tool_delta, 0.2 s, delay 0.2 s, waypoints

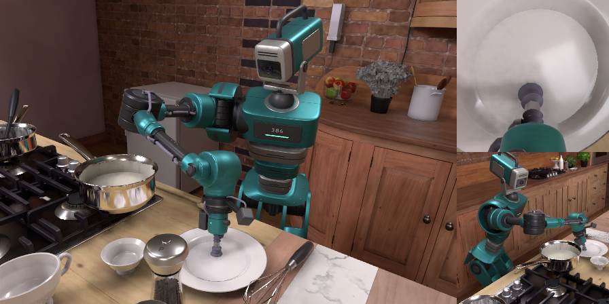R 1 442 555, 1 95 -31, -69 -22 -69, 40. Camera 442, 2 35 93, 100 -6 0

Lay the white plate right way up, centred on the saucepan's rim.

R499499502500500500460
